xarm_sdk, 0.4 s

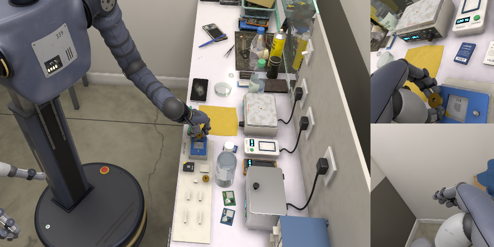R 460 -372 499, 76 36 -54, 45 -89 3, 96, tips 15 -12 123, 21 106 124, 4 106 125, -13 107 122, -28 104 102. L 443 271 57, 0 0 -100, -31 -95 0, 19, tips 16 -30 125, 24 -64 125, 6 -64 126, -10 -40 66, -22 -39 59. Base. Camera 896 -499 1097, -38 56 -74, 83 56 1
right.set_servo_cartesian([459.8, -372.2, 499.4, 176.5, -57.3, 29.6])
right.set_gripper_position(850)
right.move_thumb(14.9, -12.0, 123.1)
right.move_index(21.1, 105.6, 124.2)
right.move_middle(3.9, 106.3, 125.3)
right.move_ring(-12.5, 106.7, 121.6)
right.move_little(-28.1, 104.4, 102.2)
left.set_servo_cartesian([442.8, 271.4, 56.5, -179.7, 0.0, -18.4])
left.set_gripper_position(167)
left.move_thumb(15.5, -29.8, 124.9)
left.move_index(24.0, -63.6, 125.4)
left.move_middle(6.5, -63.8, 125.5)
left.move_ring(-10.1, -40.3, 65.8)
left.move_little(-21.7, -39.4, 59.4)
base.move(0.0, 0.0, 0.0)

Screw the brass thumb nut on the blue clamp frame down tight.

right.set_servo_cartesian([459.7, -371.9, 499.6, 176.5, -57.3, 29.7])
left.set_servo_cartesian([443.0, 272.0, 55.7, -180.1, -0.1, -62.0])
left.set_gripper_position(10)
left.move_thumb(16.7, -51.1, 117.7)
left.move_index(22.1, -53.9, 122.7)
left.move_middle(5.7, -53.4, 121.9)
left.move_ring(-10.0, -40.3, 61.1)
left.move_little(-20.5, -39.4, 55.9)
base.move(0.0, 0.1, 0.0)
